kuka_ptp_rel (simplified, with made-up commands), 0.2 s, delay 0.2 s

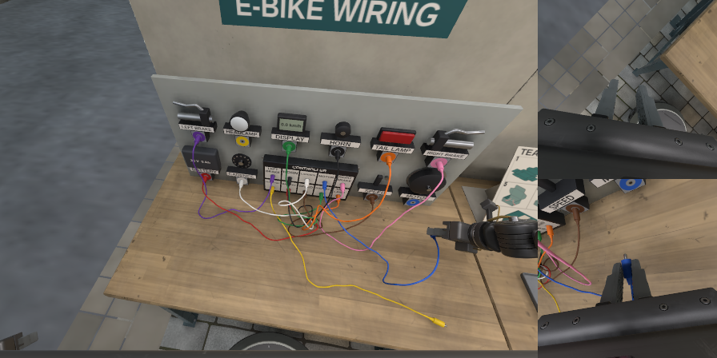R joints 71 76 -121 98 -10 -5 -66, 454 -498 922, 48 23 -85, -9 -95 -31, 14. L joints 32 98 -121 128 28 -36 -87, 177 550 944, 40 17 -90, 39 -92 0, 28. Torso joints 905. Base. Head 0 52. Camera 125 0 1595, 62 0 -78, 0 -100 0

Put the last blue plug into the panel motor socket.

R: PTP_REL {A1 -2.65, A2 -5.97, A3 1.43, A4 -8.81, A5 1.95, A6 1.01, A7 1.29}
R: GRIP(0.0)
L: PTP_REL {A1 -0.07, A2 0.00, A3 -0.18, A4 0.06, A5 0.37, A6 0.02, A7 -0.22}
